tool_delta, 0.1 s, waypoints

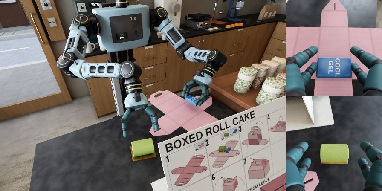R -26 416 364, 14 75 -64, -98 0 -22, 97, tips 19 -57 131, 19 57 131, -19 57 131, -19 -57 131. L 222 451 586, -52 75 -40, -61 0 79, 60, tips 19 38 131, 19 -38 131, -19 -41 131, -19 41 131. Base. Camera 522, -2 59 81, 100 4 0

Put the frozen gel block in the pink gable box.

R500500499500500500499t500500500i500499500m500499500r500501500 L500500503500500500501t500500500i500500500m500516499r500484499 B500500500
